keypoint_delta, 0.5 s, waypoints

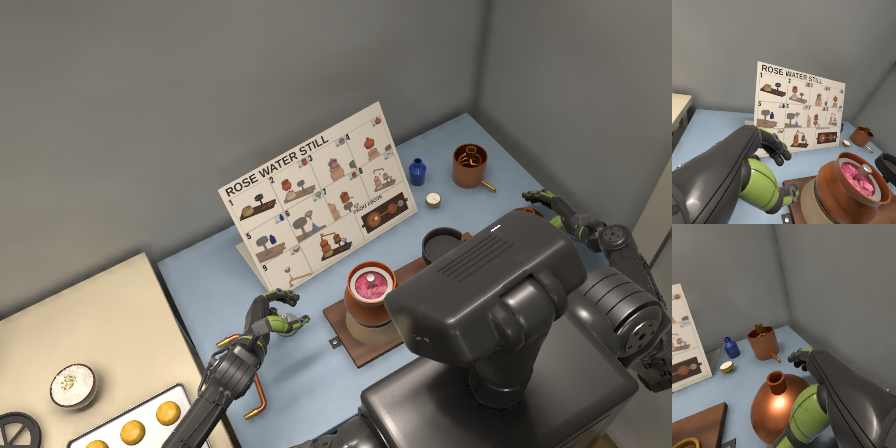R 337 1222 864, -77 62 17, 12 -12 99, 96, tips 15 -22 117, 21 116 118, 4 116 119, -13 117 115, -28 114 95. L -173 1097 592, 70 58 41, 50 1 -87, 32, tips 15 -23 124, 23 -70 125, 6 -70 125, -10 -40 66, -21 -39 59. Base. Camera 1274, -7 81 59, 100 9 0

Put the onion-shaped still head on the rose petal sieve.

R490514502500499502502499501t500502501i500497502m500498501r500498501l500498502 L500500500t500500500i500501500m500500501r500500500l500500500 B500500500
